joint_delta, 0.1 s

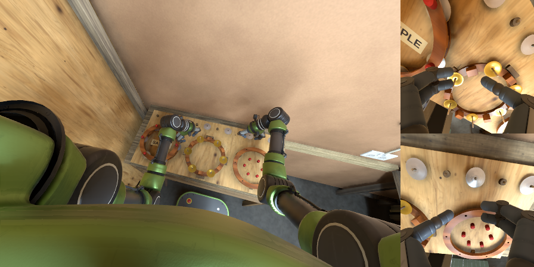R joints 3 16 76 39 -101 79, 545 -172 95, -1 0 -100, 22 -97 0, 44, tips 0 -31 129, 12 30 130, -12 30 130. L joints 2 -8 103 33 -73 122, 456 177 94, -1 0 -100, 61 -79 0, 44, tips 0 31 129, 12 -30 131, -12 -30 131. Torso joints 816. Base. Camera 94 15 941, 43 11 -90, 24 -97 0

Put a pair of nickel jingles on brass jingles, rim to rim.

R577540444490500472500t500501500i500500500m500500500 L533596399515484458499t500501500i500500500m500500500 B500500500
